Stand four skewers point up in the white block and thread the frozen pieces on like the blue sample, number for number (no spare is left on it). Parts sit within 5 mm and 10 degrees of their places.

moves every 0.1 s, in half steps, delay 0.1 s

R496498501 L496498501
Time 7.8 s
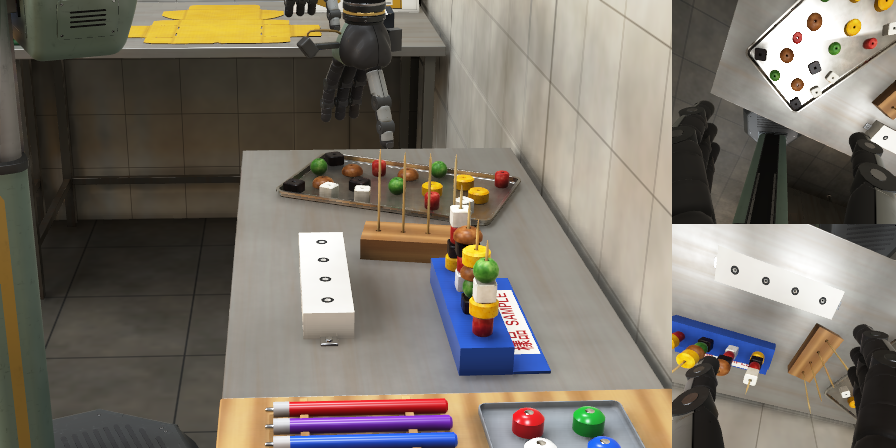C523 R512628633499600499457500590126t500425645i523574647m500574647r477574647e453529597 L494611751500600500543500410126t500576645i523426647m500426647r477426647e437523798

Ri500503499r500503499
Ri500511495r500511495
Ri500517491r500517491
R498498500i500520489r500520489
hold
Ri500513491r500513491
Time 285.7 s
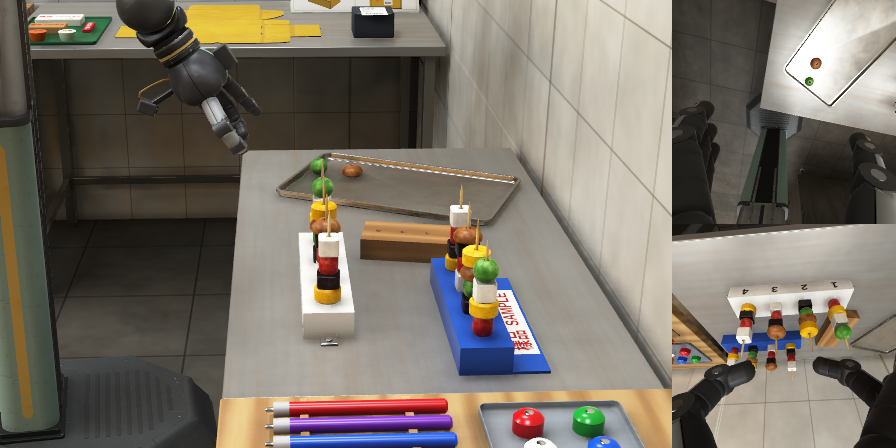C523 R470632621553585502494501600051t500465631i523602629m500534633r477601631e361555640 L492590782500600500519500402126t500576645i523426647m500426647r477426647e447502842

hold
R497496504
hold
hold
hold
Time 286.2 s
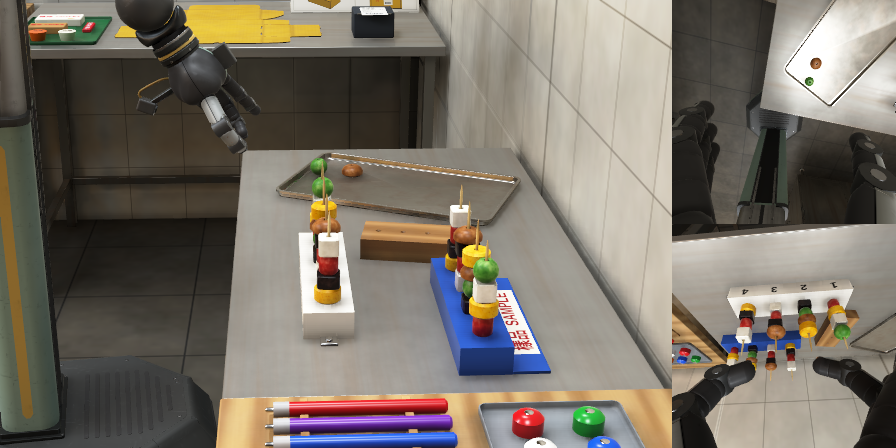C523 R470632621553585502494501600051t500465631i523602629m500534633r477601631e361555640 L492590782500600500519500402126t500576645i523426647m500426647r477426647e447502842

hold
hold
hold
hold
hold
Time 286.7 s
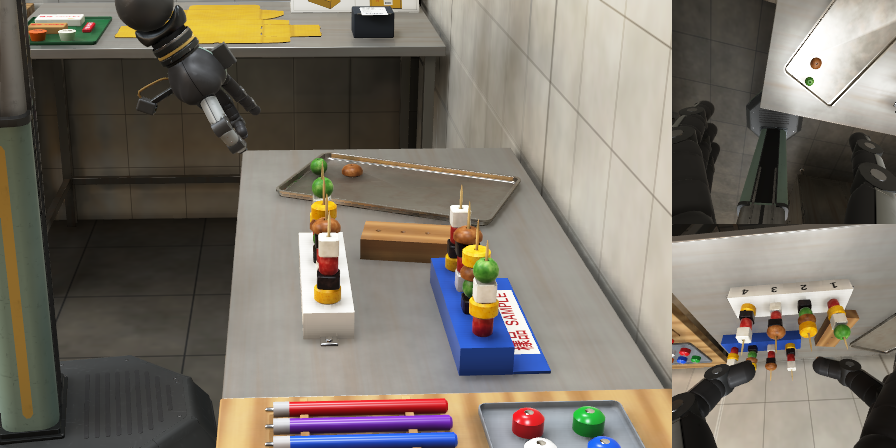C523 R470632621553585502494501600051t500465631i523602629m500534633r477601631e361555640 L492590782500600500519500402126t500576645i523426647m500426647r477426647e447502842

done
